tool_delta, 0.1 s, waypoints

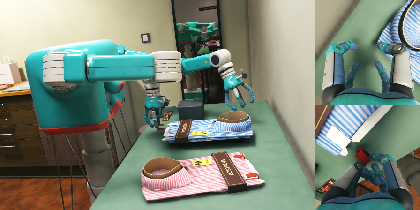R -55 401 1148, 0 100 -1, -99 0 17, 0, tips 0 23 85, 13 0 123, 0 22 123, -14 0 123. L 308 363 1151, 31 91 -28, -30 -19 -93, 56, tips 0 35 123, 35 0 123, 0 -34 123, -35 0 123. Base. Camera 1302, -4 27 96, 99 13 0

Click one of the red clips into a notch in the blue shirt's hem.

R500500500500500501500t500500499i493500497m500499500r507500497 L519509525490496493499t500500500i500500500m500500500r500500500 B500500500
